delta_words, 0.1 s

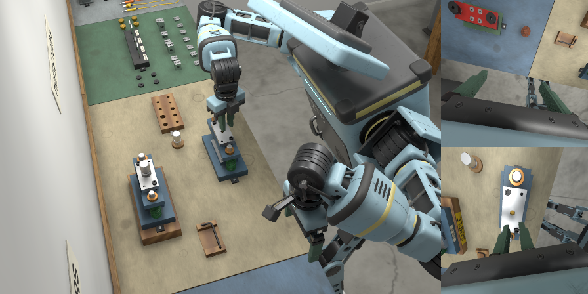R -21 1013 1077, -1 100 0, 80 1 60, 19. L 138 855 567, 0 100 0, -30 0 95, 110. Base. Camera 2060, -3 72 70, 100 4 0

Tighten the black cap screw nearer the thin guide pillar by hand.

R right 5 down 3 near 7 ccw 27 L down 1 B500500500
